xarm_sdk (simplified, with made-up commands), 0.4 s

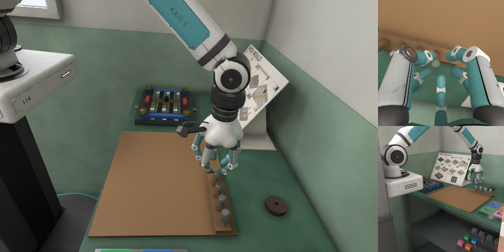R 661 -75 94, 0 0 -100, 52 86 0, 38, tips 0 -27 146, 26 -8 146, 16 21 147, -16 22 146, -25 -8 146. Base. Camera 601 -517 502, -3 83 -56, 99 9 8
arm.set_servo_cartesian([661.3, -75.4, 93.6, 179.9, -0.2, 149.0])
arm.set_gripper_position(203)
arm.move_thumb(0.0, -26.9, 146.4)
arm.move_index(25.6, -8.5, 146.2)
arm.move_middle(15.9, 21.4, 146.8)
arm.move_ring(-15.7, 21.9, 146.3)
arm.move_little(-25.4, -8.4, 146.5)
base.move(0.0, 0.0, 0.0)

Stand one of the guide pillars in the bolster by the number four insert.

arm.set_servo_cartesian([667.6, -85.2, 93.9, 180.0, 0.0, 149.3])
arm.set_gripper_position(202)
arm.move_thumb(0.0, -26.4, 146.5)
arm.move_index(25.7, -8.4, 146.2)
arm.move_middle(15.8, 21.4, 146.9)
arm.move_ring(-16.0, 22.2, 146.5)
arm.move_little(-25.6, -8.3, 146.4)
base.move(-0.2, 0.0, 0.0)
